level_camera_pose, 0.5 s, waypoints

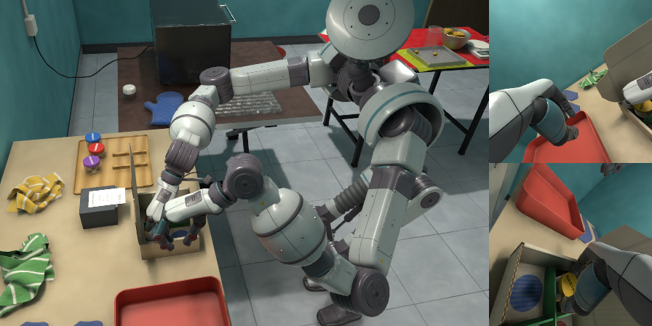R -223 989 906, -28 96 8, -30 -1 -95, 34, tips 22 21 153, 21 95 154, 9 55 79. L -120 801 707, -16 99 -4, 96 17 22, 22, tips 22 -37 153, 30 -79 154, 6 -80 155. Base. Camera 1047, 3 62 79, 100 -5 0
R444747477472596508470499405034t500500500i500500500m500500500 L470700427484599496596517522022t500500500i500500500m500500500 B500500500

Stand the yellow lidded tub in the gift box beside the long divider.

R444748477472596508470499405042t500494500i500506500 Lt500499500i500501500
